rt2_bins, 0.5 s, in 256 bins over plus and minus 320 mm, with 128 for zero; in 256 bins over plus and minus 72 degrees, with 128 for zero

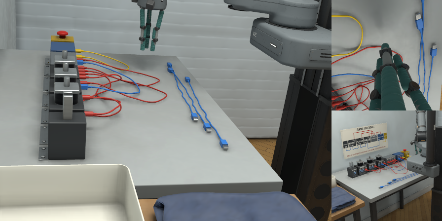R 427 -305 100, 2 -1 -100, -89 -45 -1, 25. Base. Camera 751 1243 495, -24 -90 -37, -97 22 10

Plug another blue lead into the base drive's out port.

0 88 119 128 128 128 85 205 128 128 128
